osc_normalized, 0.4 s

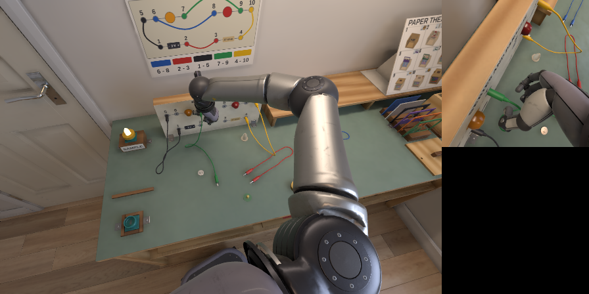R 592 -212 141, 51 35 -78, -34 -75 -56, 20, tips 14 17 90, 14 62 92, 5 36 62, -9 34 56. Base. Head -28 56. Camera 114 -35 685, 49 -26 -83, -47 -88 0

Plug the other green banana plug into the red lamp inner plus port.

[-0.143, -0.034, 0.195, -0.041, 0.005, -0.210, 0.49, 0.000, 0.000, 0.000, 0.000, 0.000, 0.000, 0.000, 0.000, 0.000, 0.000, 0.000, 0.000, 0.000, 0.000, 0.000, 0.000, 0.000]
